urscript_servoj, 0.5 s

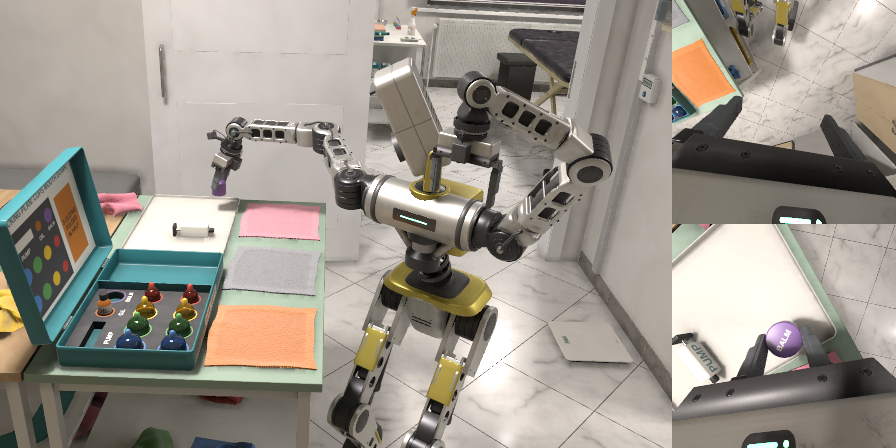R joints 78 136 -87 69 -83 68 9, -30 -785 102, 9 -33 -94, -97 -25 0, 45. L joints -13 147 61 86 -30 115 -130, 287 184 441, 0 0 -100, 0 100 0, 110. Torso joints 329. Base. Camera 1463 654 955, -76 -49 -43, -56 82 5
servoj([1.3611, 2.3704, -1.5172, 1.2090, -1.4540, 1.1934, 0.1643]) # right
rq_move(150) # right
servoj([-0.2200, 2.5586, 1.0698, 1.4995, -0.5192, 2.0069, -2.2746]) # left
rq_move(0) # left
set_torso([0.329])
set_base([0.000, 0.000, 0.0000])

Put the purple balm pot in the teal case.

servoj([1.2462, 2.3659, -1.4036, 1.4019, -1.4447, 1.2181, 0.3411]) # right
rq_move(156) # right
set_base([0.000, 0.000, 0.0004])
